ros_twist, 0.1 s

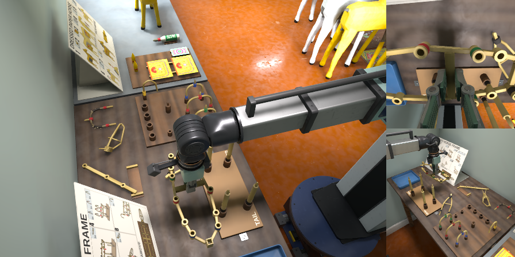R 770 -36 161, 0 0 -100, 1 -100 0, 13. Base. Camera 884 317 884, -20 -59 -79, -96 29 3

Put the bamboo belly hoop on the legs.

twist: {linear: {x: -0.186, y: -0.081, z: 0.112}, angular: {x: 0.00, y: 0.00, z: 0.00}}
gripper: {position: 0.000}
cmd_vel: {linear: {x: 0.000, y: 0.000}, angular: {z: 0.00}}
